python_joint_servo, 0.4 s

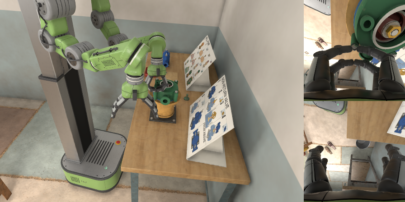R joints 24 -22 91 47 111 157 72, 445 -361 307, 0 -1 -100, 96 28 0, 126, tips 18 -82 142, 18 82 142, -18 82 142, -18 -82 142. L joints -30 -1 41 75 140 132 7, 472 -67 215, 9 -21 -97, 92 38 1, 8, tips 19 12 130, 18 -12 130, -18 -8 128, -18 6 129. Torso joints 831. Base. Camera 619 -922 836, -15 77 -62, 97 23 5
right.servo_j([0.414, -0.381, 1.596, 0.818, 1.944, 2.743, 1.257])
right.gripper.move(0.126)
right.move_thumb(0.018, -0.082, 0.142)
right.move_index(0.018, 0.082, 0.142)
right.move_middle(-0.018, 0.082, 0.142)
right.move_ring(-0.018, -0.082, 0.142)
left.servo_j([-0.524, -0.020, 0.717, 1.315, 2.439, 2.299, 0.123])
left.gripper.move(0.008)
left.move_thumb(0.019, 0.012, 0.130)
left.move_index(0.018, -0.012, 0.130)
left.move_middle(-0.018, -0.008, 0.128)
left.move_ring(-0.018, 0.006, 0.129)
torso.move(0.831)
base.move(0.000, 0.000, 0.000)

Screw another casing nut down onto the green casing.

right.servo_j([0.412, -0.380, 1.596, 0.816, 1.943, 2.743, 1.257])
right.move_thumb(0.018, -0.083, 0.141)
left.servo_j([-0.490, 0.014, 0.878, 1.019, 2.417, 2.468, -0.953])
left.gripper.move(0.000)
left.move_thumb(0.019, 0.009, 0.129)
left.move_index(0.018, -0.006, 0.128)
left.move_ring(-0.018, 0.006, 0.128)
